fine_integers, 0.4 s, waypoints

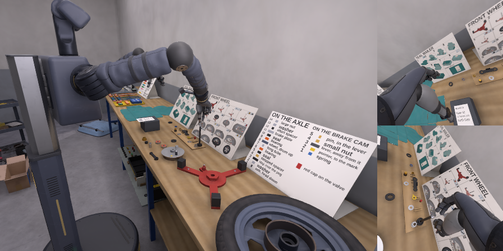R 599 -259 175, 0 0 -100, 85 53 0, 18, tips 16 31 124, 23 64 125, 6 65 125, -10 40 65, -21 39 59. L 574 148 319, 0 0 -100, -100 0 0, 96, tips 15 12 123, 21 -106 124, 4 -106 125, -13 -107 122, -28 -104 102. Base. Camera -177 -1019 523, 63 70 -34, 75 -66 2
59864,-25869,17506,-15162,-27475,59,1820,1560,3117,12368,2334,6419,12535,609,6455,12495,-956,4025,6528,-2125,3928,5910,57381,14772,31898,22220,-22206,-11,9600,1509,1199,12309,2108,-10566,12423,401,-10620,12530,-1251,-10689,12155,-2812,-10438,10221,0,0,0

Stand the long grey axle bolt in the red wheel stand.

60261,-25530,16766,-16918,-26539,10,2269,1546,2782,12442,2356,6565,12572,606,6614,12547,-961,4042,6606,-2108,3938,5976,57341,14812,31922,22224,-22209,-8,9600,1509,1198,12309,2108,-10566,12423,401,-10620,12530,-1251,-10688,12155,-2812,-10438,10221,2,0,0
